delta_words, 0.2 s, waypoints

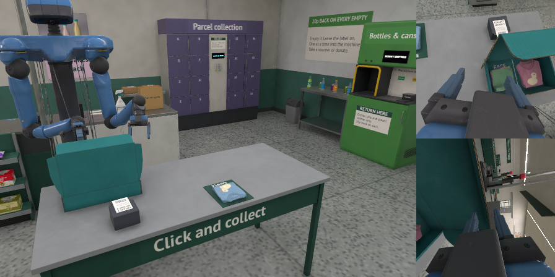R -662 489 1332, 43 18 -88, 8 -98 -16, 38. L -395 523 1474, 7 82 -57, -99 0 -12, 92. Base. Camera 830, 0 34 94, 100 1 0

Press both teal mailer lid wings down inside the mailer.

R left 11 up 10 away 21 tipaway 4 tipleft 2 L right 0 B500500500
